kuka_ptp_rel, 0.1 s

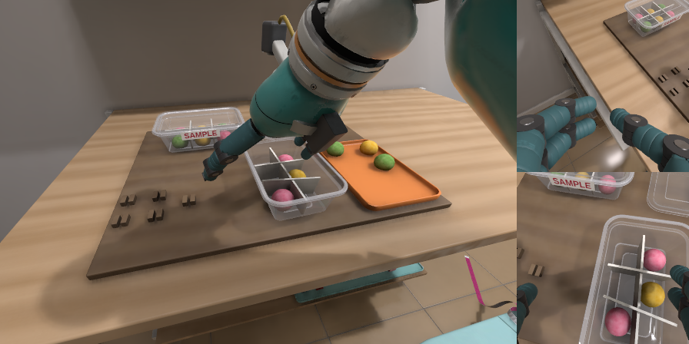R joints 38 28 -35 133 19 -104 135, 425 -87 80, 55 15 -82, 25 -97 -1, 125, tips 0 -71 145, 12 70 147, -12 71 147. L joints 52 109 -54 132 -96 27 -76, 433 302 172, 54 -37 -75, -57 -82 -1, 12, tips 0 15 146, 12 -14 147, -12 -14 147. Torso joints 468. Base. Head -14 36. Camera 192 -22 232, 78 -20 -59, -25 -97 0

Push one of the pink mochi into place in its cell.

R: PTP_REL {A1 1.03, A2 -0.45, A3 0.79, A4 -0.03, A5 0.90, A6 -3.35, A7 0.67}
R: GRIP(125.2)
L: GRIP(12.4)
